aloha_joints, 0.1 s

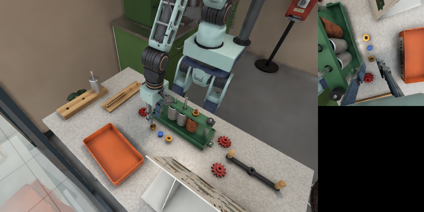R joints 0 38 1 110 -1 31 95, 496 4 96, 1 0 -100, 100 -5 1, 40. Torso joints 437. Base. Camera 857 280 671, -55 -38 -75, -60 80 2
[0.004, 0.663, 0.016, 1.923, -0.022, 0.544, 1.651, 0.29, 0.437, 0.000, 0.000, 0.000]

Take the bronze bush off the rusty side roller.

[0.008, 0.554, 0.046, 1.937, -0.043, 0.645, 1.688, 0.29, 0.438, 0.000, 0.000, 0.000]
